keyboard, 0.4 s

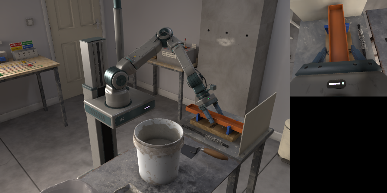R 356 652 1119, 46 74 -49, -73 0 -69, 80. Base. Camera 1567, -1 42 91, 100 2 0

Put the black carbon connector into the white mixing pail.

> a2 r27 s6
